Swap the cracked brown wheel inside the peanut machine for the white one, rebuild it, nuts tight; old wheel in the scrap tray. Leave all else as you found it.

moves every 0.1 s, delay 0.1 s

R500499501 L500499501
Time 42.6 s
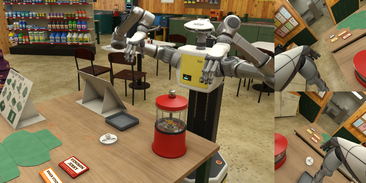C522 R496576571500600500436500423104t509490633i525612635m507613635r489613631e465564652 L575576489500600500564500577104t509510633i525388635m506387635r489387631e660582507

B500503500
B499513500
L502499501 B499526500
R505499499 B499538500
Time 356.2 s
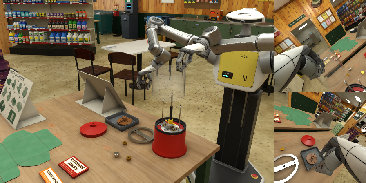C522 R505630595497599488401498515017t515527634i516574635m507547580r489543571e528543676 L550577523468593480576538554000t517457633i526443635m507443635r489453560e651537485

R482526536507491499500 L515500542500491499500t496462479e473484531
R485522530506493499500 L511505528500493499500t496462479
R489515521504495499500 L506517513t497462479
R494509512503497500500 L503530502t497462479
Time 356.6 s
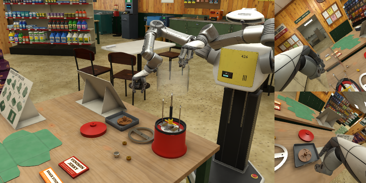C522 R496642611500600498400500501017t515527634i516574635m507547580r489543571e533550688 L555578541471593476568537563000t517457633i526443635m507444635r489453560e639532497

R498503505 L502540499t497462479
L502544500t497462479e486525498
L502546501t497462479e486526499
L502545502499500500500t497462479e486527499
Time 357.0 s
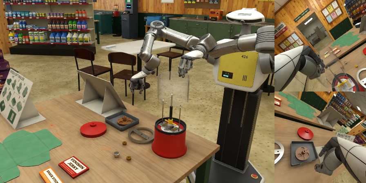C522 R495644613500600500400500499017t515527634i516574635m507547580r489543571e533550689 L555595541472593476568537564000t517457633i526443635m507443635r489453560e634541496

L502545501t497462479e487529499
L502545500t497462479e488530499
L502545500t497462479e489531499
L502538500t497462479e490528501
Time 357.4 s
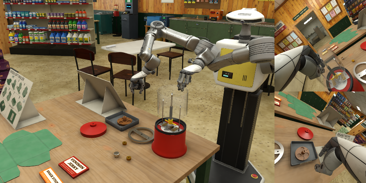C522 R495644613500600500400500500017t515527634i516574635m507547580r489543571e533550689 L555612541473593475568537564000t517457633i526443635m507444635r489453560e630550496

L502528500t497462479e493520501
L502517500t497462479e496512501
L502507501t497462479
L502501501t497462479
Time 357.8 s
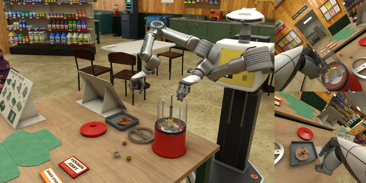C522 R495644613500600500400500500017t515527634i516574635m507547580r489543571e533551689 L556626541473593475568537564000t517457633i526443635m507443635r489453560e627560496

Lt497462479
Lt497462479
Lt497462479
Lt497462479
